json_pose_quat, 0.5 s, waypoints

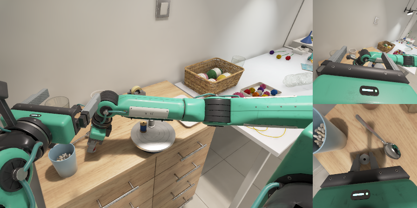R 652 281 25, 18 34 -92, 89 -46 0, 27. L 511 333 346, 74 -67 -7, -67 -74 1, 110. Camera 124 394 588, 64 -50 -58, -59 -81 5
{"right": {"position": [0.652, 0.281, 0.025], "rotation": [0.103, -0.838, -0.508, -0.168], "gripper": 0.027}, "left": {"position": [0.511, 0.333, 0.346], "rotation": [0.249, 0.684, -0.259, 0.635], "gripper": 0.110}}

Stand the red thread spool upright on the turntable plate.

{"right": {"position": [0.633, 0.249, 0.083], "rotation": [0.100, -0.844, -0.498, -0.171], "gripper": 0.000}}
